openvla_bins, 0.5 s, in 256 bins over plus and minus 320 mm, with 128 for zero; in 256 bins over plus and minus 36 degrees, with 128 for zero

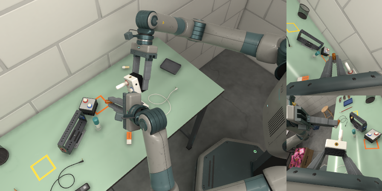R -14 -46 1055, -11 96 26, -54 -28 80, 70. L -121 26 988, -58 -21 78, 1 -97 -25, 15. Base. Camera 1099, -1 -55 -84

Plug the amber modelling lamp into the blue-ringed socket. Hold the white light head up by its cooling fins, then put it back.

131 131 120 121 145 140 119 132 124 121 150 117 84 0 128 128 128
